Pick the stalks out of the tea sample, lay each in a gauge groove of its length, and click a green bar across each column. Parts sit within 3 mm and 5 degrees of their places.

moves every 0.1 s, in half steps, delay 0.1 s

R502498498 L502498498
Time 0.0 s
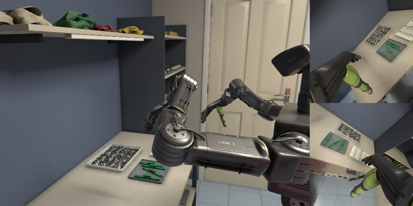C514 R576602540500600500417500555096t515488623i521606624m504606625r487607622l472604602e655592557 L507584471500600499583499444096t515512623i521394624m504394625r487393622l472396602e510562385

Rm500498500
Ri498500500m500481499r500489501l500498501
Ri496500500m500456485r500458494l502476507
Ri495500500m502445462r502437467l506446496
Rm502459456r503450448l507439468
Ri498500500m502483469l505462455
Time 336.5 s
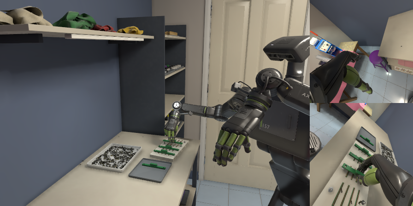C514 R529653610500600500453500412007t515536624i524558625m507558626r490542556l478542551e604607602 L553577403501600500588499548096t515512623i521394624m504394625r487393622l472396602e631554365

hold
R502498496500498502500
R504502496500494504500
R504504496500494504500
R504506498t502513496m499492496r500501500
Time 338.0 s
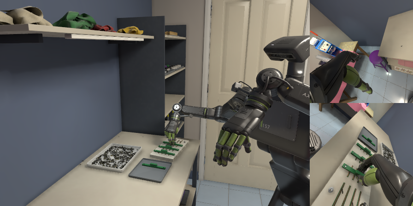C514 R530657609498600500456499410007t515535624i524557625m506558625r490543556l478542551e604609601 L554577403501600500588499548096t515512623i521394624m504394625r487393622l472396602e630554365

R502498498
hold
hold
hold
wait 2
R502500498t503523491i498489496m499489495l500500501
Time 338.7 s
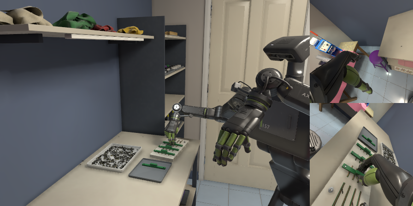C514 R530657609498600500456499410007t515535624i524557625m506558625r490543556l478542551e604609601 L553577403501600500588499548096t515512623i521394624m504394625r487393622l472396602e631554365

R502504498t504530487i497486495m499486493
R502508498t504530486i497486494
R502512498i497486494m499486493l501500500
R502516500
R502520500
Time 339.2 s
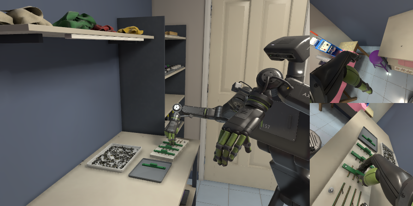C514 R530657609497600500456499410006t515536624i522557625m506557625r490543556l478542551e604609601 L554577403501600500588499548096t515512623i521394624m504394625r487393622l472396602e630554365

R502522498
R498500500500500500500
R500500500
hold
hold
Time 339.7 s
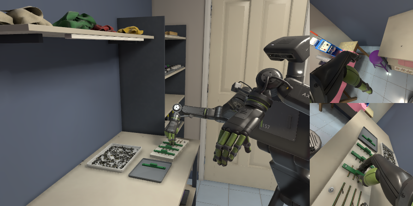C514 R530657609497600500456498410006t515536624i522557625m506557625r490543556l478542551e604609601 L553577403501600500588499548096t515512623i521394624m504394625r487393622l472396602e630554365

hold
hold
R500500498
R502496498
R502494498
R500492498
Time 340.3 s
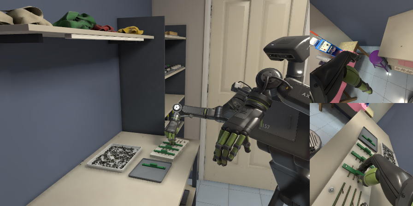C514 R530657609497600500456499410006t515536624i522557625m506557625r490543556l478542551e605609601 L553577403501600500588499548096t515512623i521394624m504394625r487393622l472396602e630554365

hold
R500494498500500500500i499485494m499485492
hold
hold
R502494498
hold
